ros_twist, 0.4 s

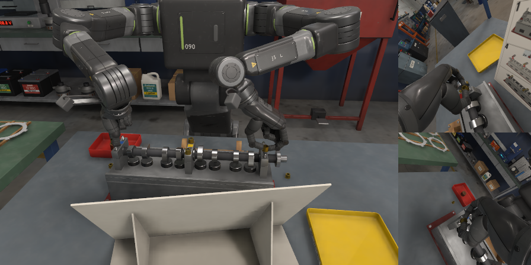R 471 -187 181, 0 0 -100, -86 -51 0, 3, tips 18 33 106, 19 57 109, 7 45 62, -10 43 55, -22 42 51. L 467 206 179, 0 0 -100, -1 -100 0, 3, tips 18 -33 107, 19 -57 109, 6 -45 63, -10 -43 56, -22 -42 51. Base. Camera 1079 128 582, -86 -13 -50, -13 99 -2

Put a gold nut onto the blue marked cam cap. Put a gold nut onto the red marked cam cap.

right_twist: {linear: {x: 0.000, y: 0.000, z: -0.002}, angular: {x: 0.00, y: 0.00, z: 0.00}}
right_gripper: {position: 0.000}
right_thumb: {thumb_x: 0.000, thumb_y: 0.000, thumb_z: 0.000}
right_index: {index_x: 0.000, index_y: 0.000, index_z: 0.000}
right_middle: {middle_x: 0.000, middle_y: 0.000, middle_z: 0.000}
right_ring: {ring_x: 0.000, ring_y: 0.000, ring_z: 0.000}
right_little: {little_x: 0.000, little_y: 0.000, little_z: 0.000}
left_twist: {linear: {x: 0.000, y: 0.002, z: -0.001}, angular: {x: 0.01, y: 0.00, z: 0.02}}
left_gripper: {position: 0.000}
left_thumb: {thumb_x: 0.000, thumb_y: 0.000, thumb_z: 0.000}
left_index: {index_x: 0.000, index_y: 0.000, index_z: 0.000}
left_middle: {middle_x: 0.000, middle_y: 0.000, middle_z: 0.000}
left_ring: {ring_x: 0.000, ring_y: 0.000, ring_z: 0.000}
left_little: {little_x: 0.000, little_y: 0.000, little_z: 0.000}
cmd_vel: {linear: {x: 0.000, y: 0.000}, angular: {z: 0.000}}
